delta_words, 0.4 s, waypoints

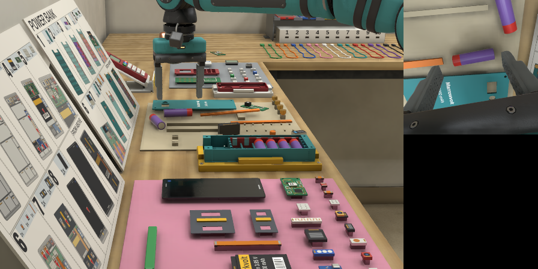R -47 327 1289, 0 100 0, -98 0 -19, 78. Camera 1208, 0 31 95, 100 -1 0

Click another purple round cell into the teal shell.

R left 4 down 32 away 6 cw 2
